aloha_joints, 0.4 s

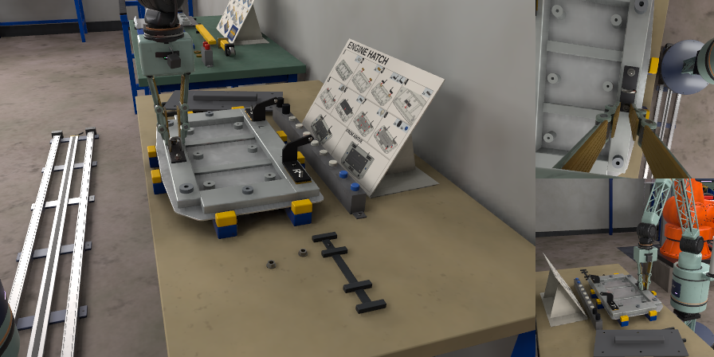R joints -27 25 126 0 29 -63, 545 266 90, 0 0 -100, -100 0 0, 23. Torso joints 22. Camera 468 -841 558, 24 84 -48, 96 -28 0
[-0.476, 0.437, 2.204, 0.006, 0.503, -1.104, 0.13, 0.022]

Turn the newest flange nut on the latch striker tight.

[-0.458, 0.425, 2.233, 0.000, 0.482, -1.116, 0.13, 0.022]
